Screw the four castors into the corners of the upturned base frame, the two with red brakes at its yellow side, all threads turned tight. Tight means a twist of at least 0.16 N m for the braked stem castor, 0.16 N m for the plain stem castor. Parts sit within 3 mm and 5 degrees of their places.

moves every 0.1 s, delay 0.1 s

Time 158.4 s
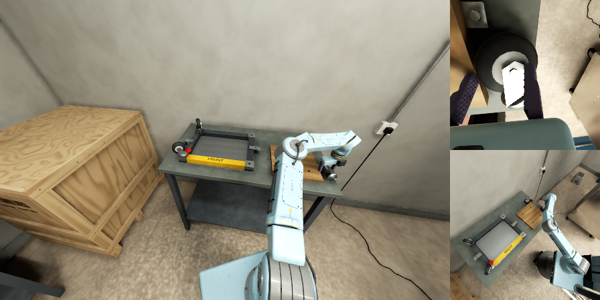C539 R648654393514599506599485508060e564599363

R503504500500500498490
R502504500500500498490
R502504500500500498490
hold
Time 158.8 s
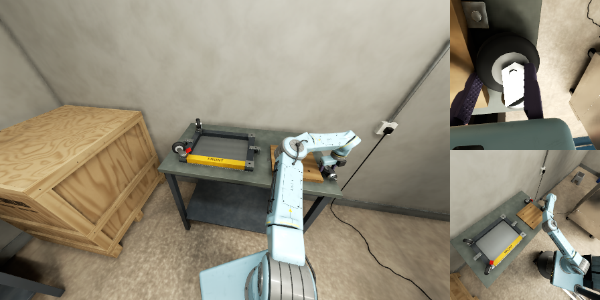C539 R648655393514599507599485508055e564599363

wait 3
R501492501
R497479503502500498500
R487464509506500500490
R476457515510500502490
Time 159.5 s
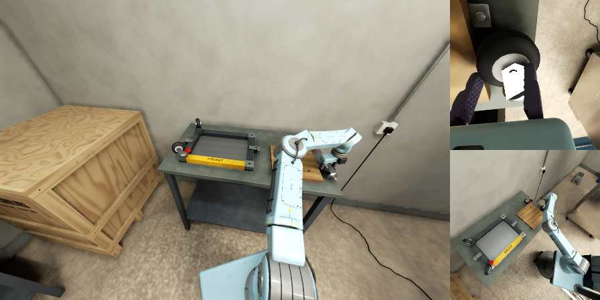C540 R647649394516598509598483507054e563597363

R467457522514500504490
R459460526517500504500e469468493
R454468529519500505500
R450475532520500505500
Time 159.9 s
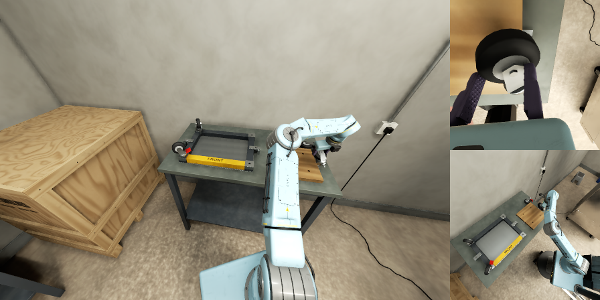C540 R631632404511595530599487504053e552583360

R448483534521499506500
R447489534522499507500
R446493533523499507500e465488493
R444494533524499507500e466492494
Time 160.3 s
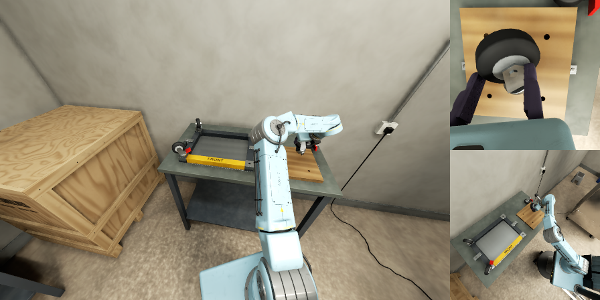C540 R609626419502581559600496502053e536573356

R446496533523499508500
R447496532523498508500
R446496533523498508500
R446496532522498508500e477504498
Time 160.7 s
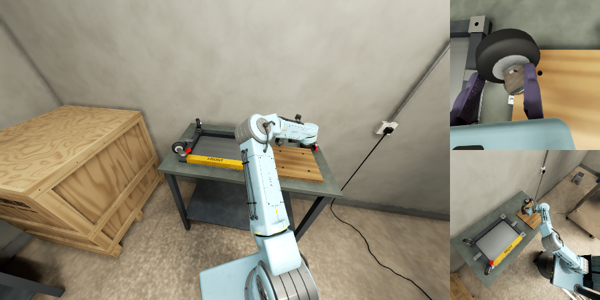C540 R585624433493555583600506505053e523570353

R446497532521497508500e478509501
R446499531520497508500e480513503
R447502531520497508500
R448506529518498507500
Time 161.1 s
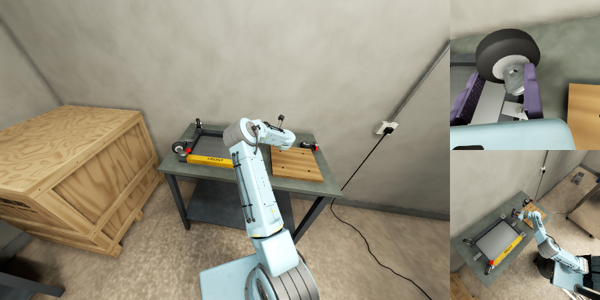C540 R561623447485526595598516511053e513573353

R453512529516498506500
R460516528514498505500
R480517526509498503500
R496514521505499502500
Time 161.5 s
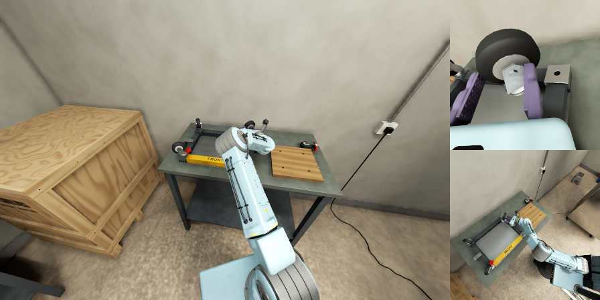C540 R543629460481504598596520518053e506584356

R504509513
hold
hold
hold
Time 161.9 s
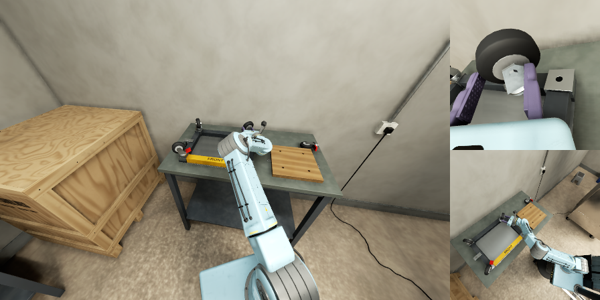C540 R543632464480501598596521519053e508592360

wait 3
R501499500
hold
hold
R500499500
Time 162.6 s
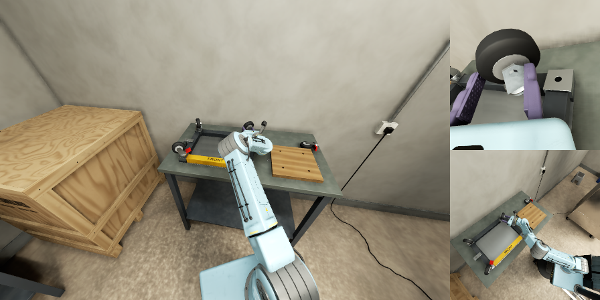C540 R543632464480501598596521519053e509591360

hold
R503499502499500500500
R509499506496500500500
R513499509493500500500
R513499510492501500500
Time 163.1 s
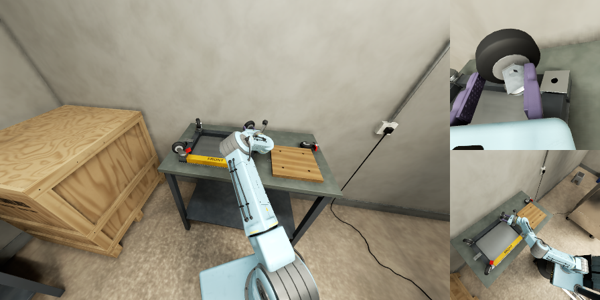C540 R546632466480505598596521518053e510591361

R512499509491501499500
R512499509491501499500
R513499509491501500500
R512501509491500500500
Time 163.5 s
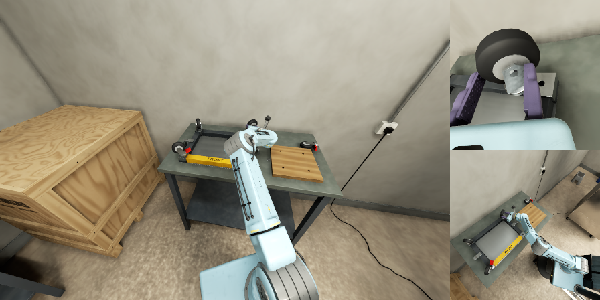C540 R551632471482519597597522514053e514591362

R513502509492500499500
R512504508494501499500
R509505506497501500500
hold
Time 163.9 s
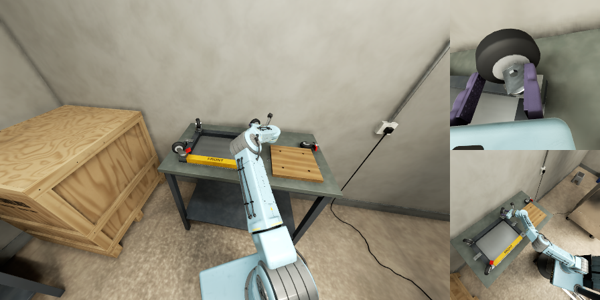C540 R556633474483530594597522510053e520593363

R501499500
hold
hold
hold
R500501500
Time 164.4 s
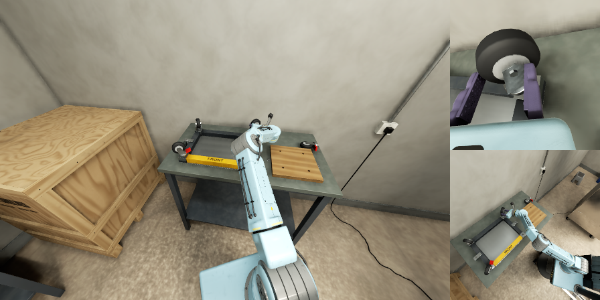C540 R557634475483530594597522510053e521594364

R500502500
R500503500500499500500
R500504500
R500504500
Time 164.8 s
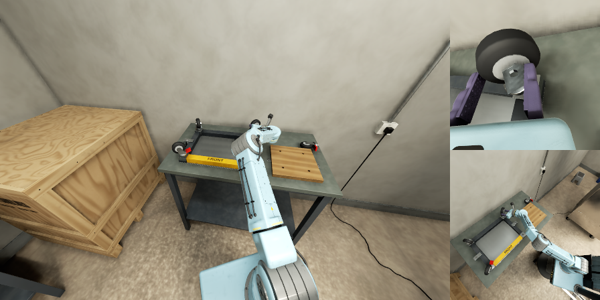C540 R557635475483530594597522511053e521594364

R499504499
R499504499
R500505500
R500505500
